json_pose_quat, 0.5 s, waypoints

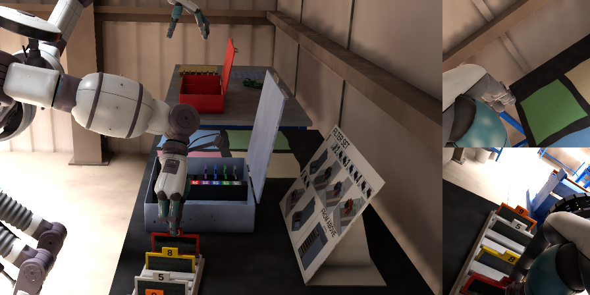R 685 -691 957, 0 -4 -100, -25 -97 4, 0, tips 22 50 153, 25 70 154, 9 55 79. L 686 307 1282, 0 0 -100, -100 0 0, 119, tips 21 13 152, 30 -130 154, 6 -130 154. Base. Camera 745 -1747 1535, 4 94 -34, 100 -3 3
{"right": {"position": [0.685, -0.691, 0.957], "rotation": [0.021, 0.992, -0.127, 0.000], "gripper": 0.000, "thumb": [0.022, 0.050, 0.153], "index": [0.025, 0.070, 0.154], "middle": [0.009, 0.055, 0.079]}, "left": {"position": [0.686, 0.307, 1.282], "rotation": [0.000, 0.707, -0.707, 0.000], "gripper": 0.119, "thumb": [0.021, 0.013, 0.152], "index": [0.030, -0.130, 0.154], "middle": [0.006, -0.130, 0.154]}, "base": [0.000, 0.000, 0.000]}

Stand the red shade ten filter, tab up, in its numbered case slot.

{"right": {"position": [0.685, -0.692, 1.000], "thumb": [0.024, 0.064, 0.147], "index": [0.027, 0.055, 0.149]}}
